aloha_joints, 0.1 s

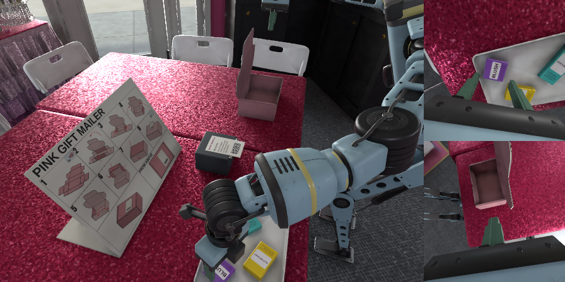R joints 108 44 -70 84 107 -87 -56, 563 -203 257, -5 49 -87, 99 11 0, 0. L joints 89 75 -78 41 96 -75 -55, 395 763 67, 0 1 -100, -34 -94 -1, 64. Torso joints 411. Base. Camera 299 1027 669, 31 -69 -66, -91 -40 -1
[1.556, 1.303, -1.354, 0.717, 1.668, -1.318, -0.955, 0.58, 1.883, 0.774, -1.213, 1.466, 1.875, -1.525, -0.984, 0.00, 0.411, 0.000, 0.000, 0.000]

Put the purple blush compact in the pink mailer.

[1.501, 1.247, -1.345, 0.632, 1.697, -1.270, -0.981, 0.58, 1.883, 0.776, -1.213, 1.469, 1.875, -1.525, -0.982, 0.00, 0.410, 0.000, 0.000, 0.000]
